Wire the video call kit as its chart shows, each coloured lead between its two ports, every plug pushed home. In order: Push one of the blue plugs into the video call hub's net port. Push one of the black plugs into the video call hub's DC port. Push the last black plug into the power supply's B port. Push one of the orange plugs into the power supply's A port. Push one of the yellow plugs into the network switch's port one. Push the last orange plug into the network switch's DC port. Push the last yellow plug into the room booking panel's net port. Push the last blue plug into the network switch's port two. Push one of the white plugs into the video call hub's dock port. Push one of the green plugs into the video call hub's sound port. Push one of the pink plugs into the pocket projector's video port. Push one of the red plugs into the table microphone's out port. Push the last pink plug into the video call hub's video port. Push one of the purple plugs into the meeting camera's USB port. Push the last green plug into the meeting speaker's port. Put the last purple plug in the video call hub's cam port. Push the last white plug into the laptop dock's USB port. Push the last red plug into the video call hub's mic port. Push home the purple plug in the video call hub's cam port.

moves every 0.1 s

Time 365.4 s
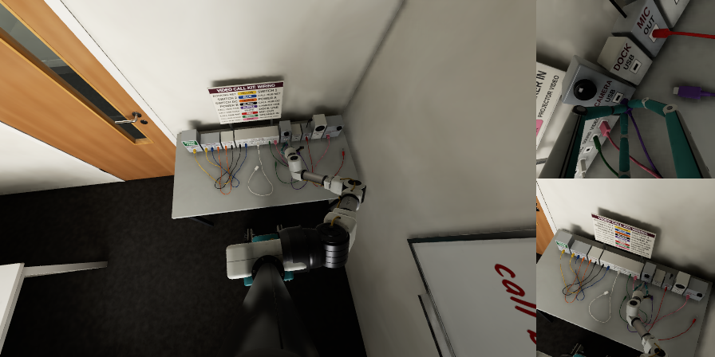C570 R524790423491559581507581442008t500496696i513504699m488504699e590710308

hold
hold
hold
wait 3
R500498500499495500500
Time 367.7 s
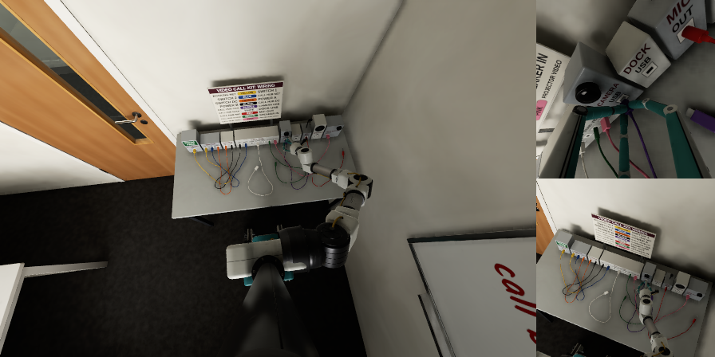C570 R524790427468563571523578442007t500497696i513505699m488503699e594701311

R498499505t500505499i480489492m521493492
hold
R498498505
Rt500504499i481488492
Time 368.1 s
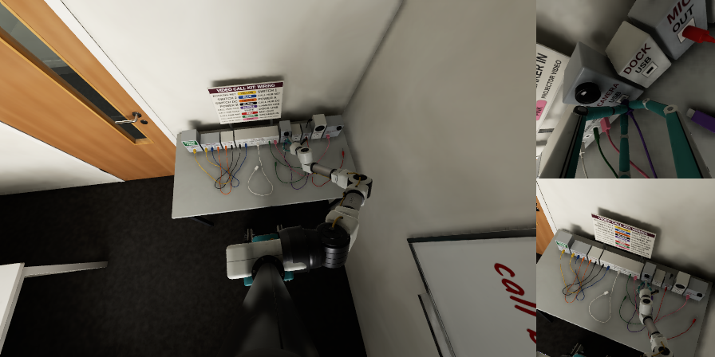C570 R524790428468563571523578442006t500498696i513506699m488504699e593702312

Rt500503499i482488492m520493492
Ri483488493m519494493
Rt500502500i483489493
R498498505m520494493
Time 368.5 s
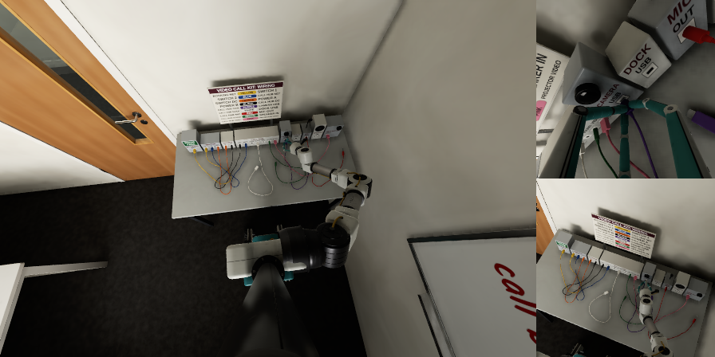C570 R524790428468563571523578442007t500497696i513505699m488504699e593701312

R497498506
hold
R497498506
Rt500501500i483489493m518493493
hold
Ri484489493
Ri484489494
hold
R498498506i483488493m519493492
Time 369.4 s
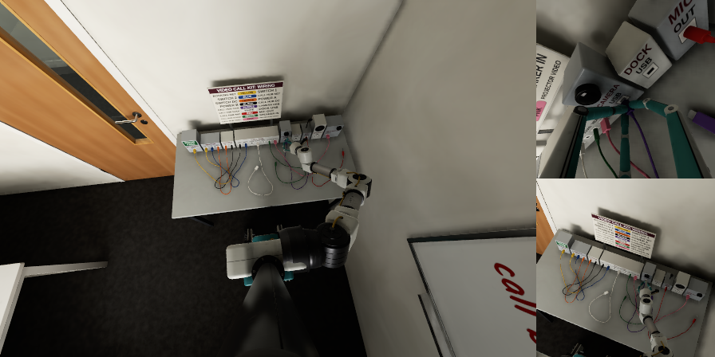C569 R523790429468563571523578442007t500498696i513506699m488505699e593701313

R497497507
hold
hold
R497498506t500502500i482487493m521492492
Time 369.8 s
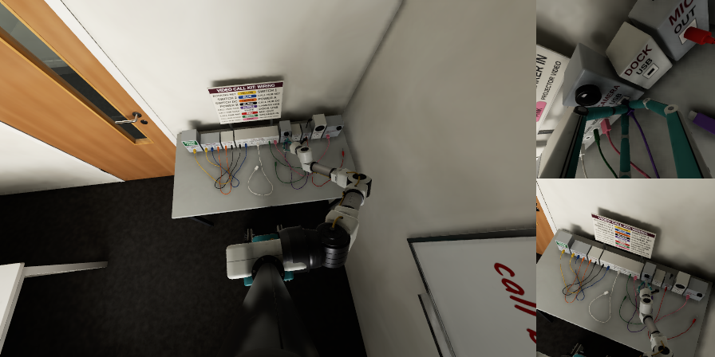C569 R524790429468563571523578442007t500498696i513506699m488505699e592701313

Ri481487492
hold
hold
R496498506
R496498507
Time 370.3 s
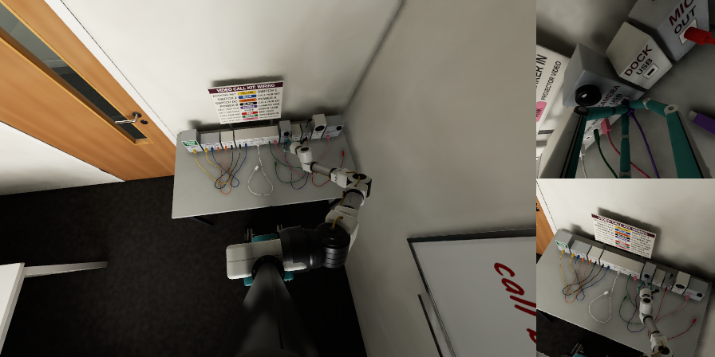C569 R524790429468563571523578442007t500498696i513506699m489505699e592701313

Rt500501500i482487493m520492493
hold
Rt500503499i481490493m518491493
hold
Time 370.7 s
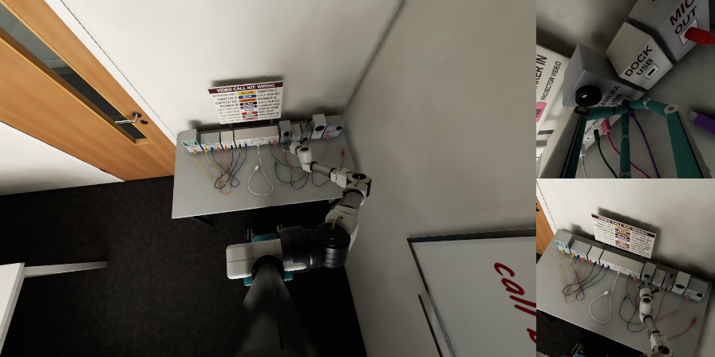C569 R523790430468563571523578442006t500499695i513507699m488505699e592701313

hold
hold
R495499506i481488493m520491493
R495499507
hold
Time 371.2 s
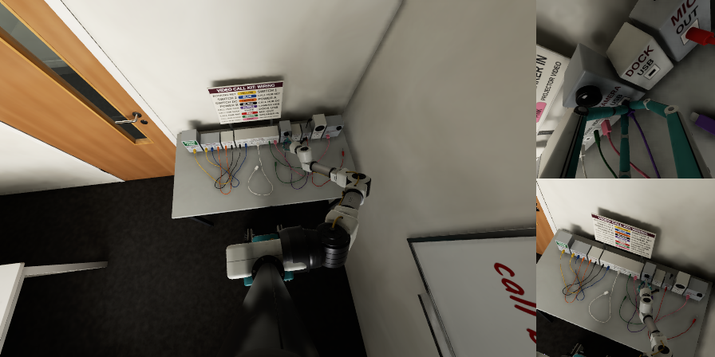C569 R523790430469563571523578442006t500499695i512507699m488505700e592701314

hold
Ri483488493m520494492
hold
Rt500501500i484488494m520495493
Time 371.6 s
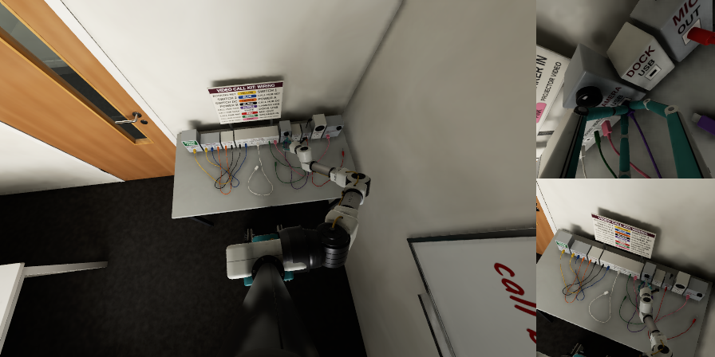C569 R523790430469563571523578442006t500499695i512507699m488504700e591701314

hold
R497499503i492494497m510497497
R497499501t500501500i499500500m500499500
R497499499t500499500i500501500m499500500
R498499498t500498500i501501500m498501500
